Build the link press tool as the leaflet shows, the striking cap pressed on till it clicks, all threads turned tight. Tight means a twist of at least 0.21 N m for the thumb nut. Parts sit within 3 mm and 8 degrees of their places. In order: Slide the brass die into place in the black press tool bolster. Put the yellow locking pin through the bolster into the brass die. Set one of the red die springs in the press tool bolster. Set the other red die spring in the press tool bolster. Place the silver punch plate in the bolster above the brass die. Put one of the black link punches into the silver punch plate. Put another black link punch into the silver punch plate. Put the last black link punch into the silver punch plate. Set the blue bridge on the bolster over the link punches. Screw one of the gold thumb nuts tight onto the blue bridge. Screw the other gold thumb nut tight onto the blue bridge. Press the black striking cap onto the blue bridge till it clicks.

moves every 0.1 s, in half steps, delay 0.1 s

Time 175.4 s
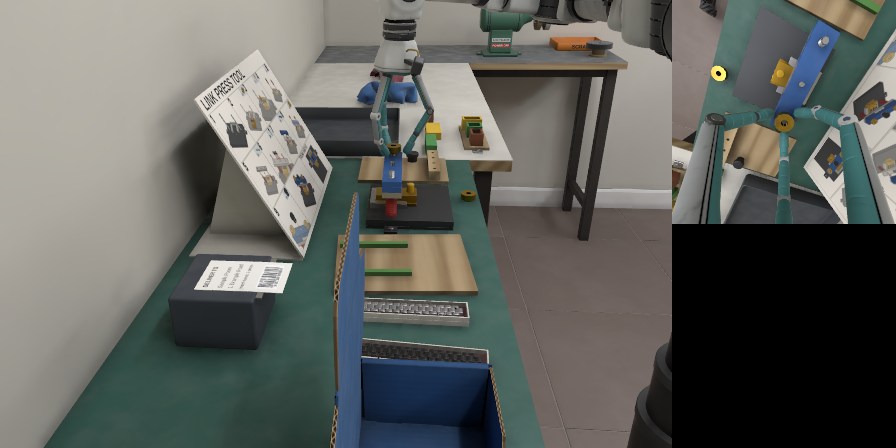C525 R526593531497600499402497519035t500476700i521512700m479512700e610529566

R502496497500508500500t500505500i495497500m505497500
R502496497500518500500t500503499i496498498m503498498
R501498498500554500500t500508497i489494496m510494496
R501498498498592499500t500512496i483490494m516491494
R500496497497618500500t500513496i481490493m517489494e500496500
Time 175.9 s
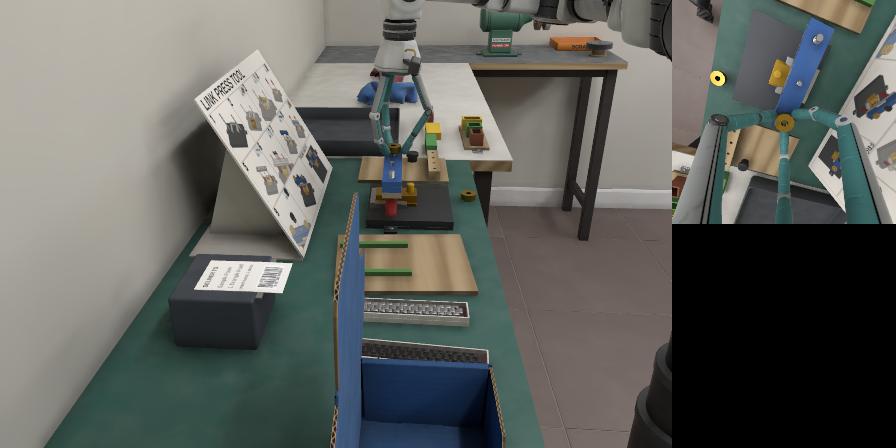C525 R526593531497600500410497544024t500482699i517509699m485510699e609529566

R500496497497630500500i481491493m515489494
R501496498497634500500i481492493
R501496498496634499500
R501496498496634499500i482493494
R501496498497634500500
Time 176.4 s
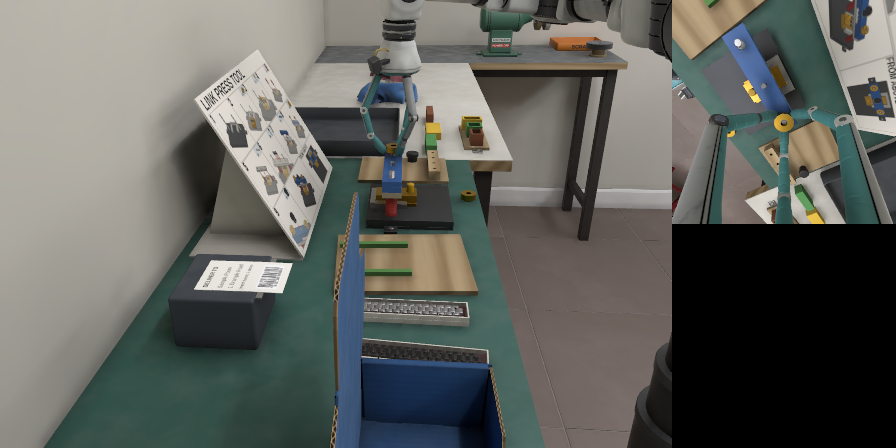C525 R526593531497600500485500599024t500481699i517508699m484509699e609529566

R501496498497636500500
R501496498497636500500t500514495i481492493m516490494e504496501
R501496498497636500500t500516495i479490492m519488493
R501494498497634500500t500514496i481492493m516490494
R501496498497634500500t500516495i479490492m519488493
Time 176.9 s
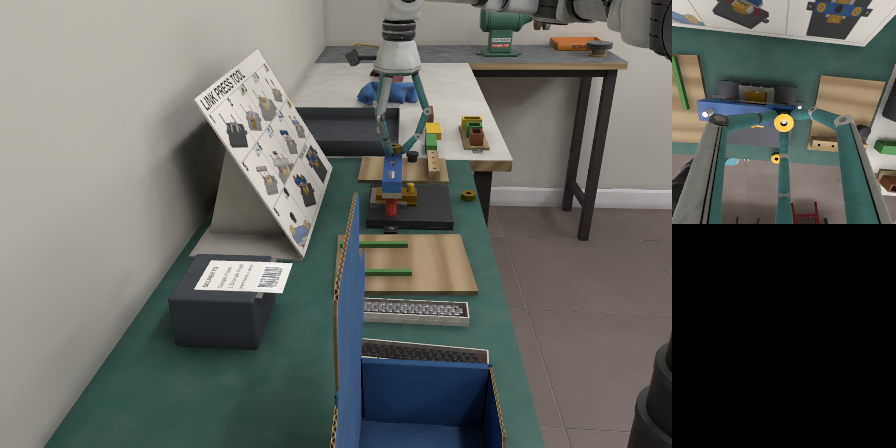C525 R526593531497600500567502574024t500482699i516509699m484509699e609528566

R501496498496634502500t500517494i477489491m521487491
R501496498496636502500t500518493i476488490m523486490
R501494498496636499500
R501494498496636499500t500512496i483492494m516490494e500496500
R501494498496634499500i482491493m517489493
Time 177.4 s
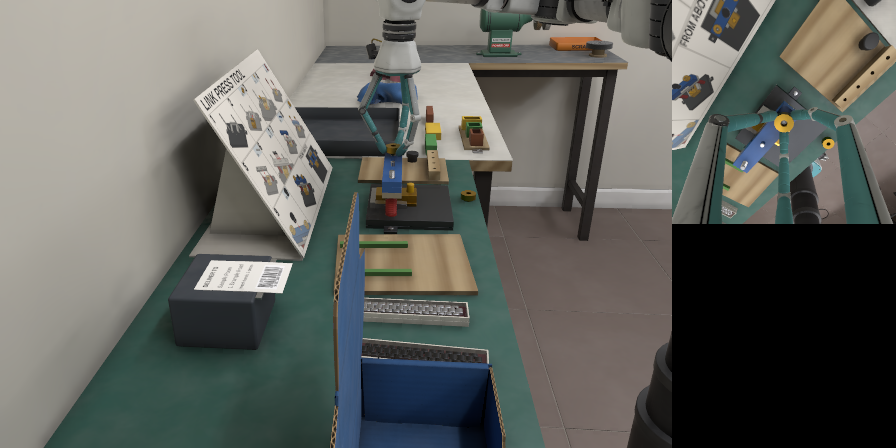C525 R526593531497600500599503485023t500482698i516509699m484509699e609529566

R501494498497634500500i483492494m516489494
R502494497497634500500i481491493m517488493
R501494496497636500500i483491494m516489494
R501494496497636500500i481490493m517489493
R500494497497636500500i482491494m516489494
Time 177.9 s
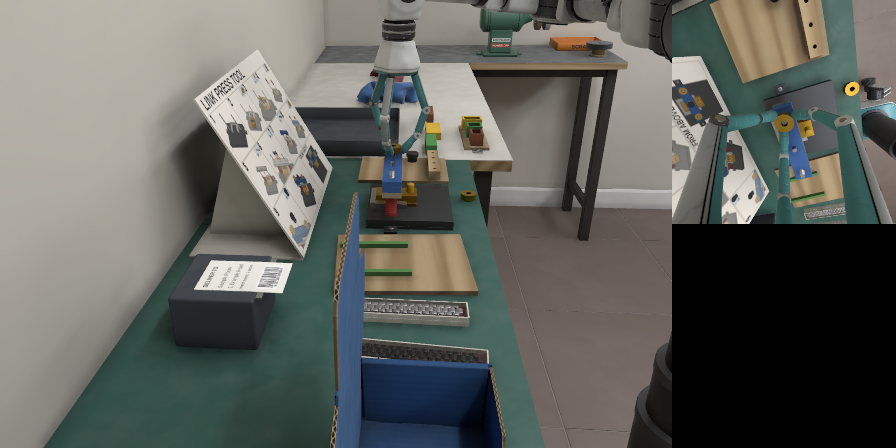C525 R526593531497600500543501410024t500482698i516509699m484510699e609529566

R500494497497634500500e506496502
R500494497497634500500t500514496i479490492m518488493
R501494498497634500500t500515495i476489490m520487491
R500494497494636501500t500517494i474488489m522485490
R500494497496628502500
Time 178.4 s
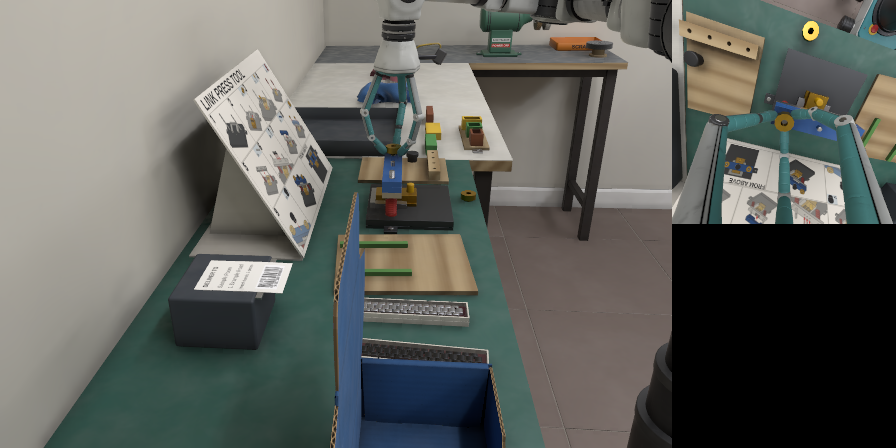C525 R526593531497600500440498420023t500482699i517509699m485509699e609528566

R500494497497592500500t500518494
hold
R500494497500518500500
hold
hold
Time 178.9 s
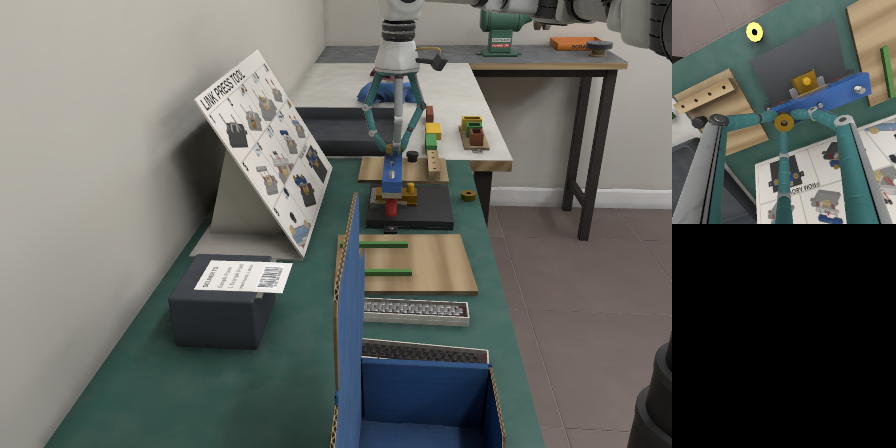C525 R526593531497600500414498450023t500482699i516509699m485509699e609529566

hold
R500494497500496500500t500509498i487494496m511493496
R500494497500486500500t500501500i500500501m500500501
R500494497502450501500t500499500i501501500m499500500
R501494498503410502500t500499499i501501499m499501499
R501496498504382501500t500499499i501501499m499501499e506494502
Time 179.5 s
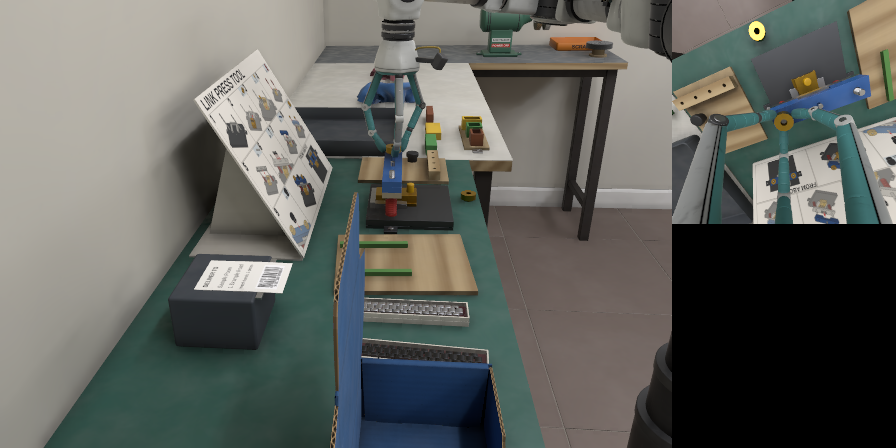C525 R526593531497600500422497437028t500479699i518510700m483509700e609529566

R502498497504370501500t500499500i502501500m498502500
R501498498504366501500t500498500
R502496497504366501500t500499500
R502496497504366501500i501500500m498501500
R502496497504366501500t500499500i501501500
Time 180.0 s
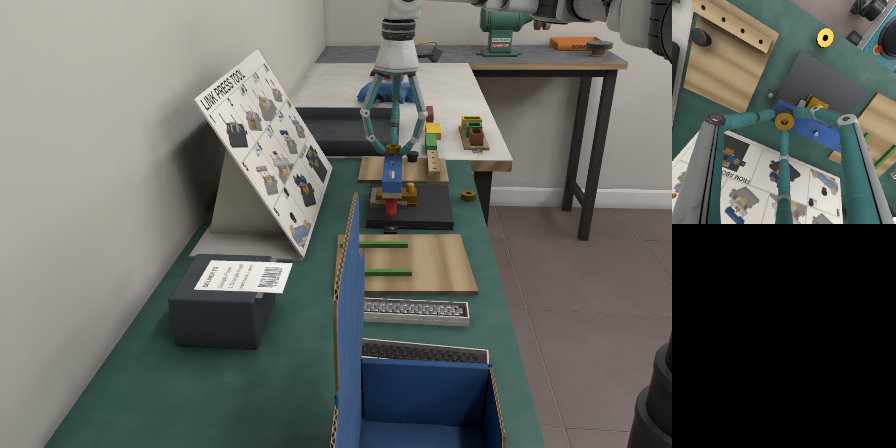C525 R526592531497600500505500400032t500477699i520511700m481511699e609528566

R501498498504366501500t500499501
R501498498504366501500t500499501m499500500
R501498498504366501500e504496501
R502496497504364501500
R502496497504364501500
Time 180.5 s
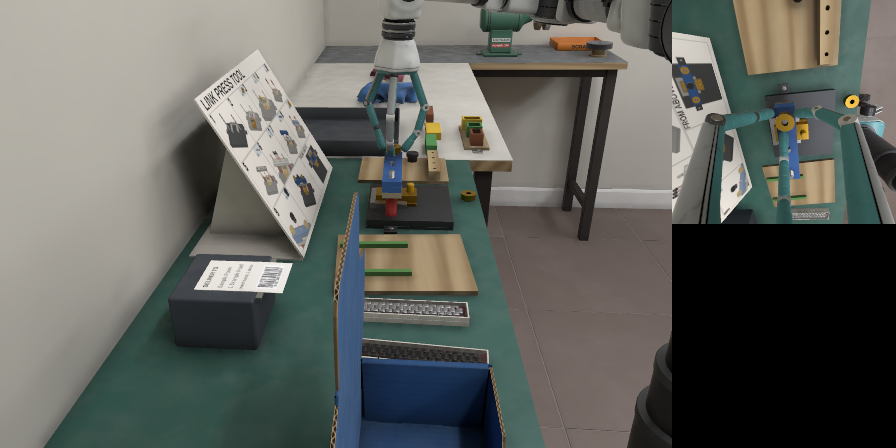C525 R525592531497600499586502449035t500476700i521512700m479512699e609528566

R502496497504364501500
R501498498504366501500
R501496498504366501500
R501498498504366501500
R501496498504366501500
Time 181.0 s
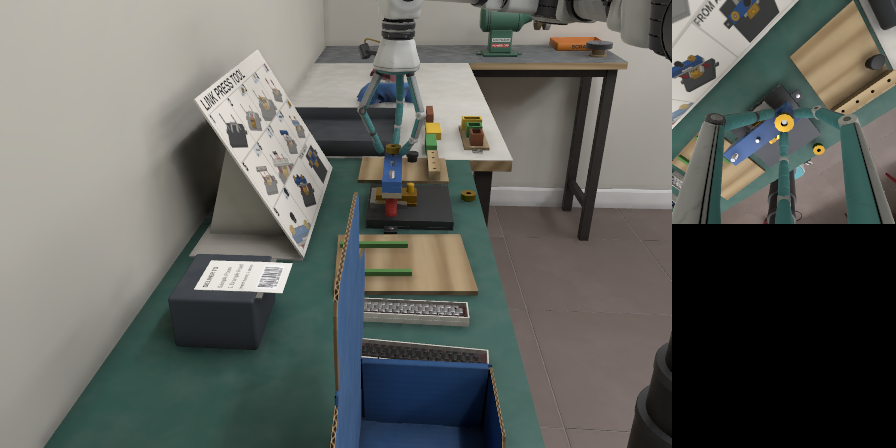C525 R526592531497600500590503543035t500476700i521512700m479512699e609529566

R502496497504366501500t500499500e504496501
R502496497504366501500
R502496497504364501500
R501498498504364501500
R501498498504364501500
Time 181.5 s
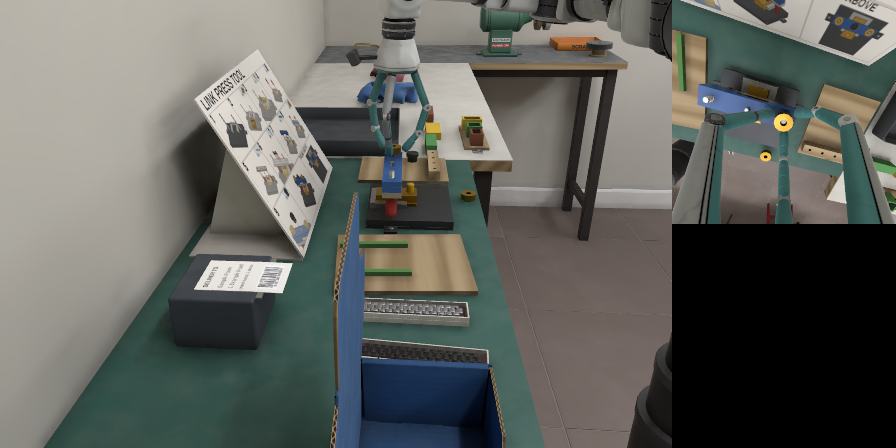C525 R526592531497600500514501599036t500475700i521512700m479512699e609528566

R500498497504366501500
R502496497504366501500
R502496497504366501500e504496501
R501496498504366501500
R501496498503372500500
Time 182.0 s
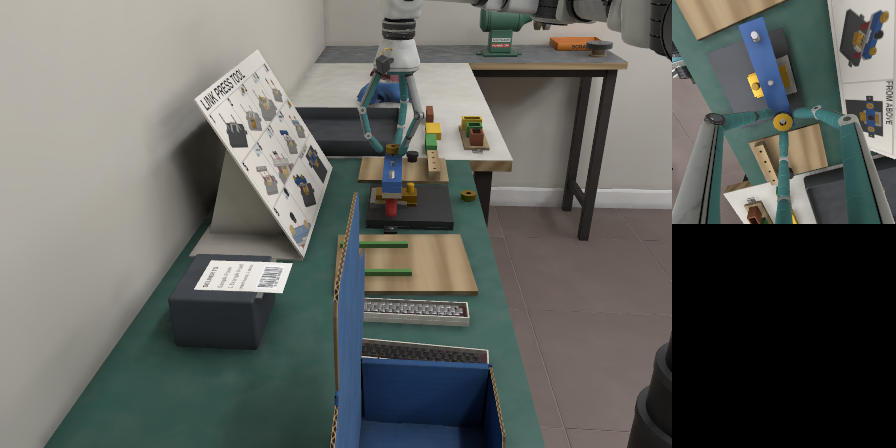C525 R526592531497600500425498566036t500475700i521512700m479512699e609528566

R501498498503408500500
hold
hold
hold
hold
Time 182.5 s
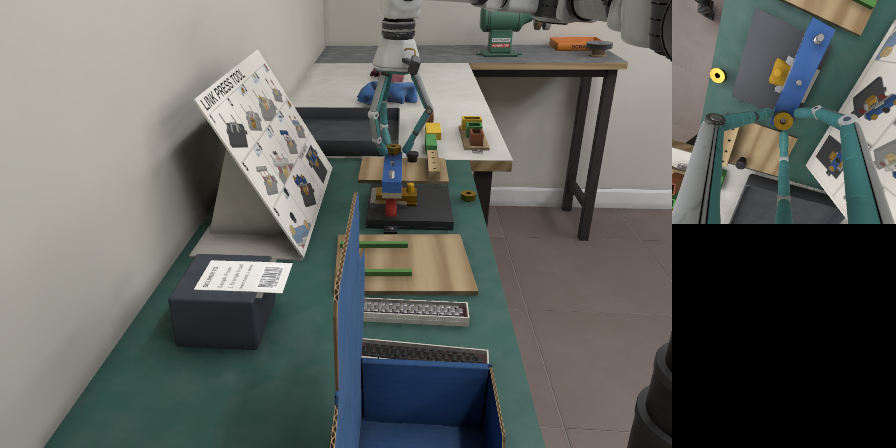C525 R526592531497600500403497522036t500475700i521512700m479512699e609528566

hold
Rt500505500i495497500m504498500
R502496497500502500500
R501496496500508500500t500505500i495497500m504498500
R500496497500518500500t500500499i499500500m504498501
R500498497500554500500t500505498i494497498m504498499
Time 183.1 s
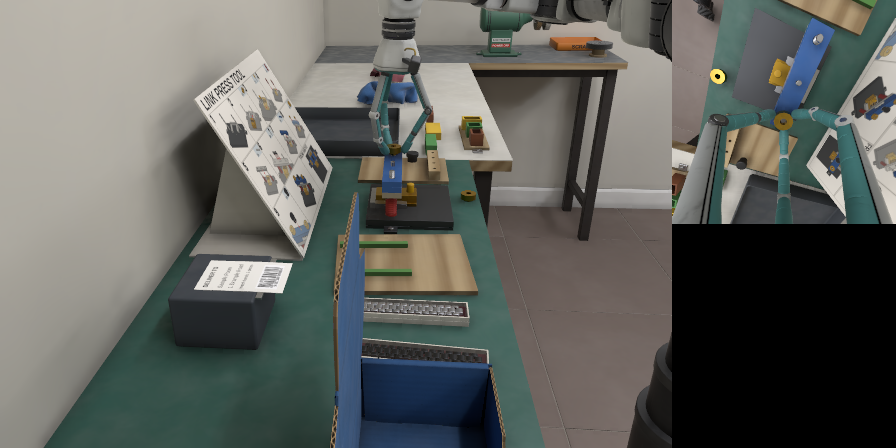C525 R526592531497600500404497526027t500478700i517510700m483510700e609528566

R501498498497590500500t500512496i487493495m511494495
R502498497497618500500t500516495i482490493m515490493
R502496497496630499500i484490494m514490494
R501496496496634499500e506496502
R501496496496634499500m513489494
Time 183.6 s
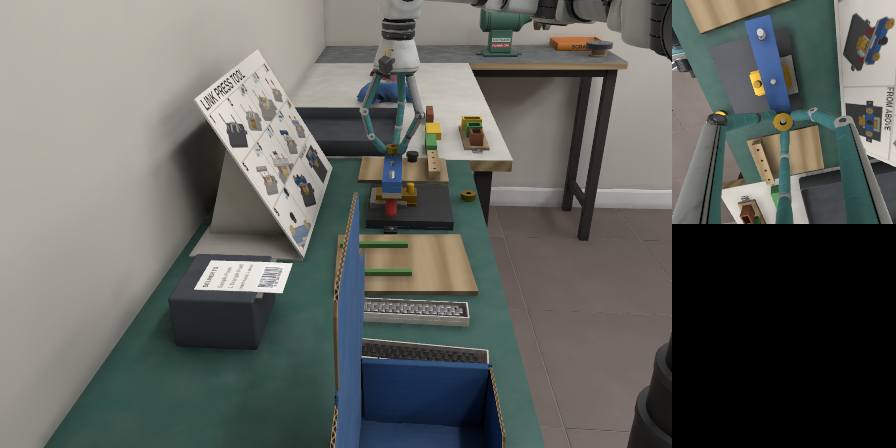C525 R526592531497600500451499587024t500480699i515509699m485510699e609529566

R502496497497634500500t500515496i484489494m515487494
R501496496497634500500t500517495i481487492m518485492
R501496496497634500500t500519494i479486491m520484491
R501496496497634500500m521483491
R500496497497634500500i479485491
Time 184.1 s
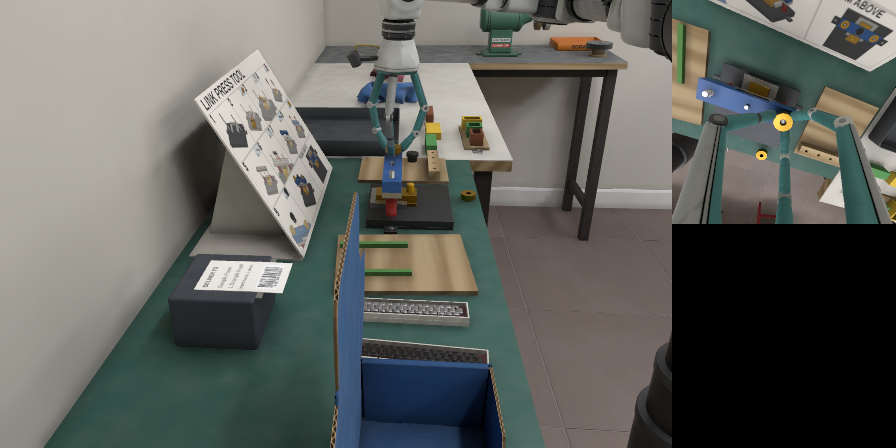C525 R526592531497600500545501589023t500481699i514509699m485510699e609529566

R500496497496634502500m520482490e503496500
R498496496496634502500
R498496496496634502500
R498496496494634501500
R498496496496634499500
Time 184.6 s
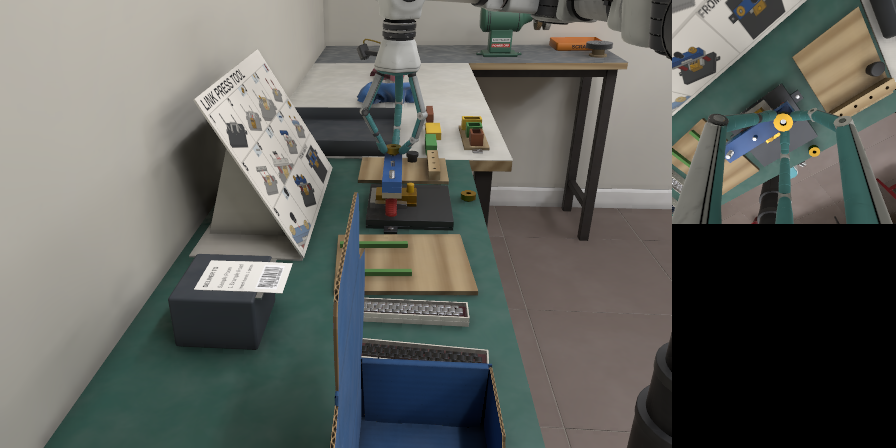C525 R526593531497600500599503513023t500481699i514509699m485511699e609528566

R498496496497634500500
R497496498497634500500m520481490
R497496498497634500500e506496502
R497496498496634502500
R498496499496634502500
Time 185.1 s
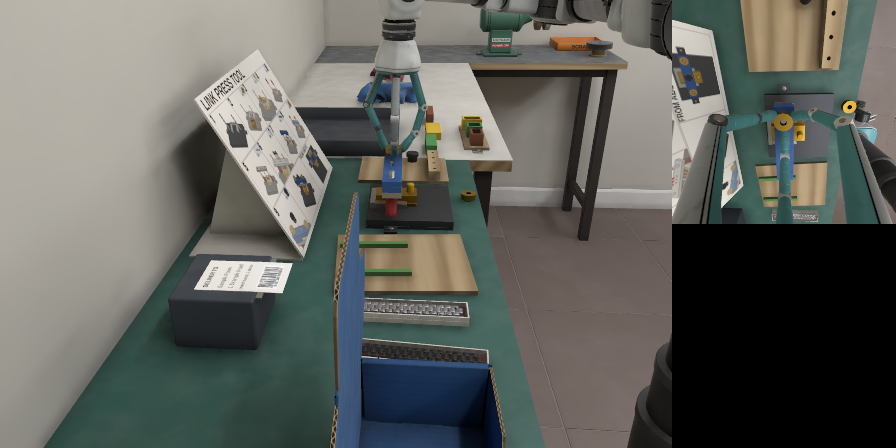C525 R526593531498600500566501425023t500481699i515509699m485510699e609528566

R498498499497634500500i478484490m519480490
R498498499497634500500
R498498499497634500500
R498496499497634500500
R500496500497634500500
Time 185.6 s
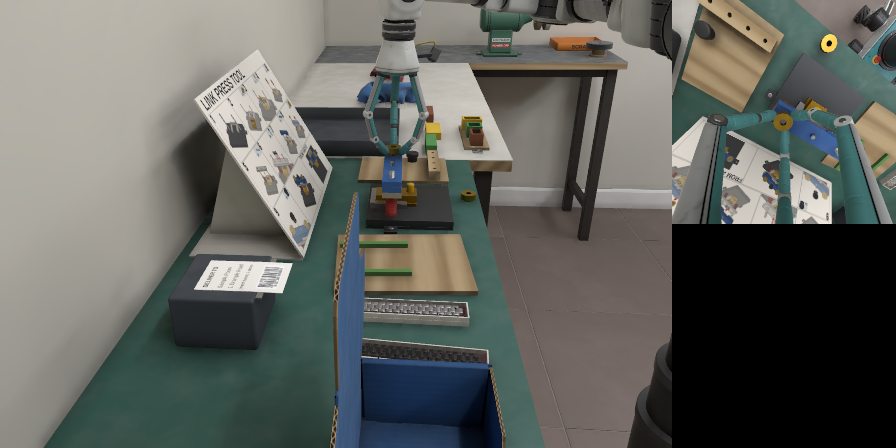C525 R526593530497600500466499406023t500480699i515509699m485510699e609529566

R500498500497634500500e506496502
R500498500497628500500
R500498500497592500500
Ri479485491m519480490
hold
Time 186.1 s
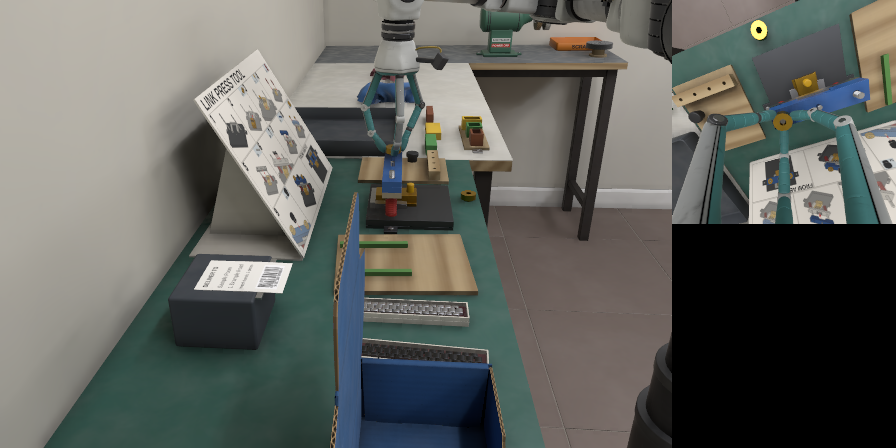C525 R526593530497600500415498448023t500480699i515509699m485509699e609528566

hold
hold
hold
R502496501502498501500t500510497i490493496m509490496
R502496501502488501500t500499500i500500501m500500501
R503498500502452501500i501500500m499500500
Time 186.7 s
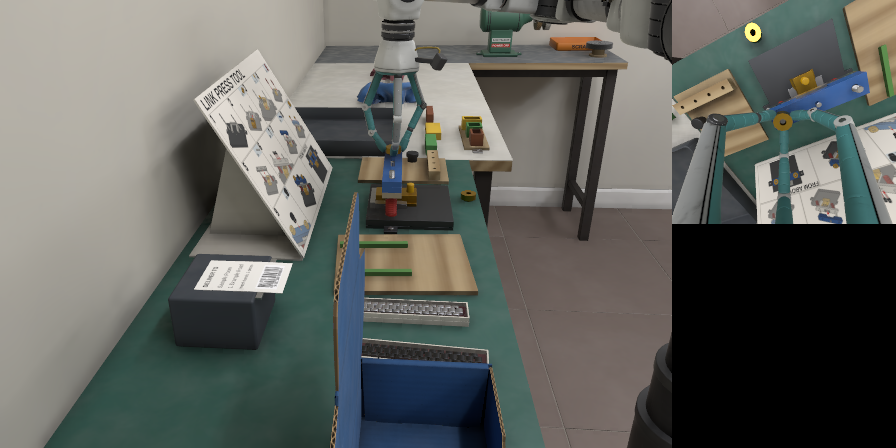C525 R525593531497600500414497449025t500479699i516509699m485510699e609528566

R503498500503410500500t500499500i501500500m498500500
R501498498504382501500t500498500i501500499m498501499
R501498498504370501500i501500499m498501500
R502498497504368501500t500499500
R504498498504368501500t500501500e503496500
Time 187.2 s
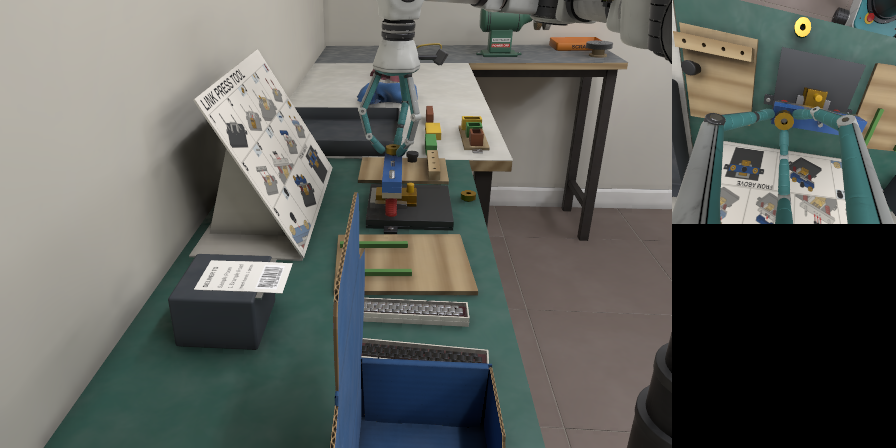C525 R526593531497600500475499403031t500476699i518511699m482511699e609529566

R501498498504366501500
R501496498504366501500
R501498498504366501500
R501498498504366501500
R501498498504366501500
